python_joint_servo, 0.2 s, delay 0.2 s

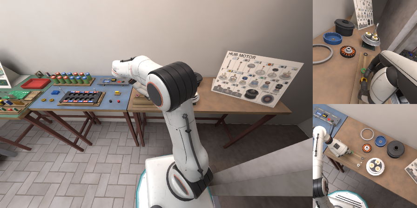R joints -28 22 92 -67 108 119, 584 104 868, 23 -10 -97, -39 -92 0, 3, tips 24 48 155, 25 83 157, 9 62 93, -14 58 83, -30 58 75. Torso joints 352. Base. Head -9 49. Camera 19 145 1415, 65 -10 -75, -15 -99 0
arm.servo_j([-0.480, 0.393, 1.612, -1.167, 1.879, 2.071])
arm.gripper.move(0.003)
arm.move_thumb(0.024, 0.048, 0.155)
arm.move_index(0.025, 0.083, 0.157)
arm.move_middle(0.009, 0.062, 0.093)
arm.move_ring(-0.014, 0.058, 0.083)
arm.move_little(-0.030, 0.058, 0.075)
torso.move(0.352)
base.move(0.000, 0.000, 0.000)
head.move(-0.151, 0.851)

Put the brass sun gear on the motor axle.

arm.servo_j([-0.426, 0.283, 1.635, -1.219, 1.942, 1.949])
arm.gripper.move(0.000)
arm.move_thumb(0.025, 0.056, 0.152)
arm.move_index(0.027, 0.075, 0.154)
arm.move_middle(0.009, 0.064, 0.089)
arm.move_ring(-0.015, 0.061, 0.080)
arm.move_little(-0.031, 0.060, 0.072)
